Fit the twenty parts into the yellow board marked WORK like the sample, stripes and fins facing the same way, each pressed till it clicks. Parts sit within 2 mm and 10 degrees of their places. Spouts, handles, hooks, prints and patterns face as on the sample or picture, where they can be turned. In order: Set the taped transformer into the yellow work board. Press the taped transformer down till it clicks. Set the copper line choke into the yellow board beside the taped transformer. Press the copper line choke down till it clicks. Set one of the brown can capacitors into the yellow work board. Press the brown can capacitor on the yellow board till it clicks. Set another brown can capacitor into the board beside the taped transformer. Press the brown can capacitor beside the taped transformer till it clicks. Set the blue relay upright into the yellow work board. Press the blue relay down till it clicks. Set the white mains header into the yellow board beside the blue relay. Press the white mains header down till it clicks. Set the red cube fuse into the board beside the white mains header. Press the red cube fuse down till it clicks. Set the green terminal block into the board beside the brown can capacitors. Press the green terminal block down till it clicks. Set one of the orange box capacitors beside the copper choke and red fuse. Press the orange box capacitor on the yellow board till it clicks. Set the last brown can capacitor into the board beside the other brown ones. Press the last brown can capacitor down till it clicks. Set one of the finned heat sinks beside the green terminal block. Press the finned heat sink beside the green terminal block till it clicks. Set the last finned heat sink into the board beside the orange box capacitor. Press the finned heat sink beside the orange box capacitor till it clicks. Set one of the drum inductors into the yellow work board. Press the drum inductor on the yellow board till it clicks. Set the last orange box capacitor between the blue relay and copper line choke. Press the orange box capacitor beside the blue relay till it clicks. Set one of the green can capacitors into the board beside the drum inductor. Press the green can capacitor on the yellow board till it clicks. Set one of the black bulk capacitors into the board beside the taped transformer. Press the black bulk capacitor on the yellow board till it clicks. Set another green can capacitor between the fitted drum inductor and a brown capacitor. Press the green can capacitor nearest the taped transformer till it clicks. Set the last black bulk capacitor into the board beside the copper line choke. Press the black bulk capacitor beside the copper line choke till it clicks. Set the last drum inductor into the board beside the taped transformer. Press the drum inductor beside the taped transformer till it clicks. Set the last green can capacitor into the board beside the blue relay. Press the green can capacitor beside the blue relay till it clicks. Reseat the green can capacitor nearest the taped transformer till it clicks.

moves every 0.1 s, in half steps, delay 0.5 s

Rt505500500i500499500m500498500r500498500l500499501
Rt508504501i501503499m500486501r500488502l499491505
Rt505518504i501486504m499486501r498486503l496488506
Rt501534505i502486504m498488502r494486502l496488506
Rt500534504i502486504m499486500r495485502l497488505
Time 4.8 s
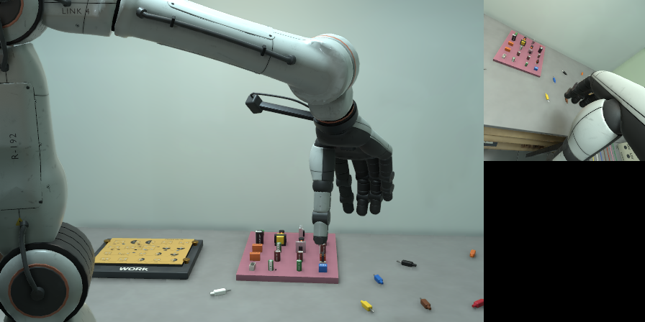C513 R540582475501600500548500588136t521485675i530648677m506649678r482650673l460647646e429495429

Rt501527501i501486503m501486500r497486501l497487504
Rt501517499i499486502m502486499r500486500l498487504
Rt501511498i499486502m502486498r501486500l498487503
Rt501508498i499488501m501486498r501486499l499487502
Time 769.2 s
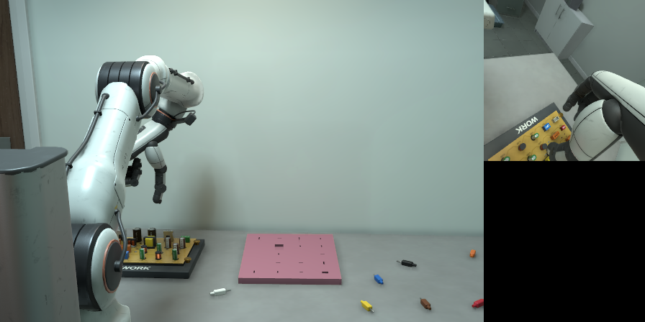C513 R436605591500600500406500466047t521520677i521613678m509562606r486557593l470555585e450530506

hold
hold
hold
hold
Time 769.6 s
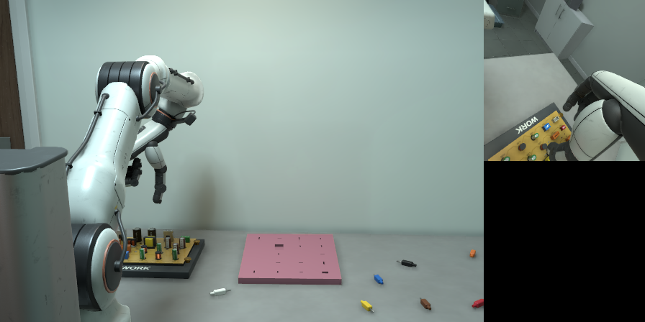C513 R436605591500600500406500466047t521520677i521613678m509562606r486557593l470555585e450530506

done
